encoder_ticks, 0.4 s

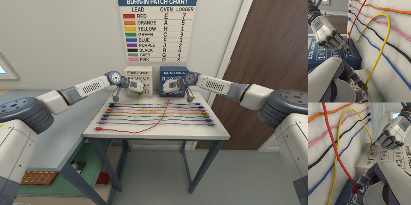R joints 99 30 -101 69 116 -34 -80, 757 -90 56, 71 2 -70, -4 100 -1, 0, tips 16 37 124, 17 58 126, 6 45 64, -10 42 57, -22 42 51. L joints 93 32 -89 68 111 -40 -82, 756 99 58, 71 -5 -71, 7 100 0, 0, tips 16 -38 124, 16 -58 125, 6 -45 63, -10 -43 56, -22 -41 51. Torso joints 519. Base. Head 0 34. Camera 137 0 399, 83 0 -56, 0 -100 0
3178,2391,904,2832,3371,1665,1141,0,16,37,124,17,58,126,6,45,64,-10,42,57,-22,42,51,3110,2408,1030,2821,3310,1593,1113,0,16,-38,124,16,-58,125,6,-45,63,-10,-43,56,-22,-41,51,519,0,0,2048,2049,2439

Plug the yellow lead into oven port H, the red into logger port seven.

3146,2379,945,2780,3403,1627,1062,0,20,71,106,23,22,105,6,45,63,-10,43,57,-21,42,51,3089,2389,1063,2767,3344,1558,1036,0,21,-72,105,23,-23,105,6,-45,63,-10,-43,56,-21,-41,52,519,0,0,2048,2047,2439
